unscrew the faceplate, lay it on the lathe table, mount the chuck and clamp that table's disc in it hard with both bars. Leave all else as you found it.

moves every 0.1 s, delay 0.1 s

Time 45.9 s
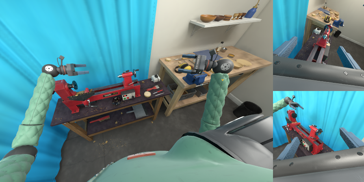C550 R571584382411514543537467587110e615672278 L401609399583526550553492416110e353645256 E481548

hold
E504496
E521481
E542461
E555449
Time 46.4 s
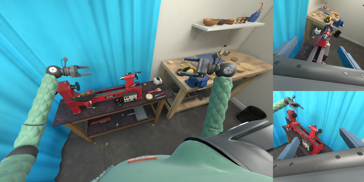C546 R582585376414514549543467584110e618674269 L414611405586526544547492412110e356646266 E485545

E548457
hold
hold
hold
hold
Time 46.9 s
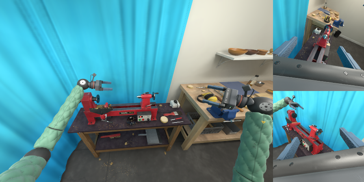C538 R606589359424514563556467576110e624677248 L445614416592526529532492406110e364650288 E495536

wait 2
R496499498500499501500 L499498499501499500500
R482499496497493508500 L496495503504494501500
R464498494494485517500 L491491507509489502500
R446496492490477526500 L482486511515482502500
R436493489487472532500e451518521 L474483515519477503500
